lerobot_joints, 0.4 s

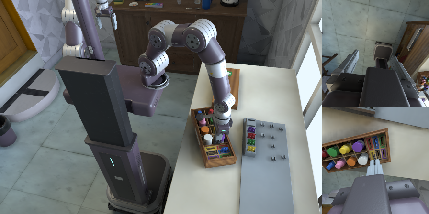R joints 113 25 36 100 2 20 -45, -73 -506 156, 1 1 -100, -94 -35 -1, 3. L joints 7 34 -6 97 0 55 -7, 492 244 338, 0 0 -100, 0 -100 0, 94. Torso joints 810. Base. Camera -760 -489 1045, 66 23 -72, 26 -96 -7
{"right_j1.pos": 113.2, "right_j2.pos": 25.2, "right_j3.pos": 35.9, "right_j4.pos": 99.5, "right_j5.pos": 1.7, "right_j6.pos": 20.0, "right_j7.pos": -45.1, "right_grip.pos": 4, "left_j1.pos": 7.4, "left_j2.pos": 33.9, "left_j3.pos": -5.7, "left_j4.pos": 96.9, "left_j5.pos": 0.0, "left_j6.pos": 55.0, "left_j7.pos": -7.4, "left_grip.pos": 100, "t1.pos": 809.9, "forward.pos": 0.0, "left.pos": 0.0, "turn_left.pos": 0.0}

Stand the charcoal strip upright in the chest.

{"right_j1.pos": 116.3, "right_j2.pos": 30.2, "right_j3.pos": 38.6, "right_j4.pos": 97.3, "right_j5.pos": -1.0, "right_j6.pos": 14.4, "right_j7.pos": -47.4, "right_grip.pos": 6, "left_j1.pos": 7.4, "left_j2.pos": 33.9, "left_j3.pos": -5.7, "left_j4.pos": 96.9, "left_j5.pos": 0.0, "left_j6.pos": 55.0, "left_j7.pos": -7.4, "left_grip.pos": 100, "t1.pos": 810.0, "forward.pos": -0.2, "left.pos": 0.0, "turn_left.pos": 0.0}
